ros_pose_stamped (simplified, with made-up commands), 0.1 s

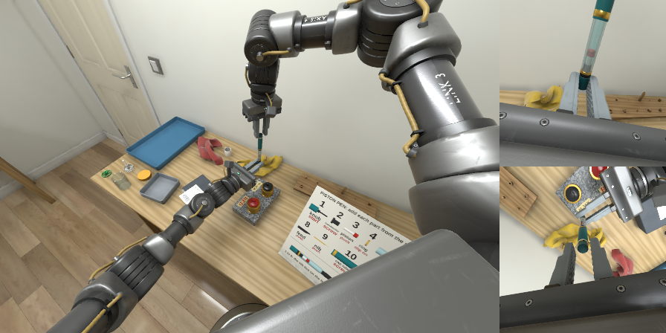R 598 -239 345, 1 -1 -100, -9 100 -1, 22. L 598 -237 194, 43 -90 0, -90 -43 0, 12. Base. Head -20 48. Camera 124 -27 749, 63 -23 -74, -34 -94 0
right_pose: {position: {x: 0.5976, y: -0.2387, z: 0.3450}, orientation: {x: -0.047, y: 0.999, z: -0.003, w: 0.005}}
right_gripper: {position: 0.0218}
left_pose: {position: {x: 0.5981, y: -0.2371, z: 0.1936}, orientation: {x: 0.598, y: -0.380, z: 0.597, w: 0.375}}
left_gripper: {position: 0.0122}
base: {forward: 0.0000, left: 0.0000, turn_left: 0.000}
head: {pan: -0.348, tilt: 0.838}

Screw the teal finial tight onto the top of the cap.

right_pose: {position: {x: 0.5972, y: -0.2376, z: 0.3448}, orientation: {x: -0.291, y: 0.957, z: -0.006, w: 0.004}}
left_pose: {position: {x: 0.5980, y: -0.2371, z: 0.1937}, orientation: {x: 0.598, y: -0.380, z: 0.597, w: 0.375}}
left_gripper: {position: 0.0003}
base: {forward: 0.0001, left: 0.0000, turn_left: 0.000}
